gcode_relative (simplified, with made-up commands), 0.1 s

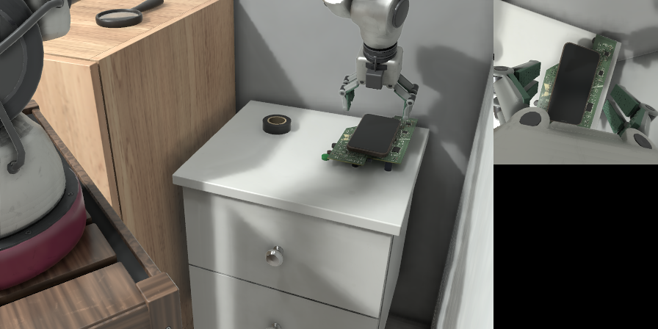R 1047 164 96, 29 19 -94, 55 -83 1, 112. Camera 247 -569 562, 47 73 -50, 84 -54 -1

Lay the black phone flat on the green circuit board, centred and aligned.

G91 G1 X-8.1 Y-3.4 Z14.7
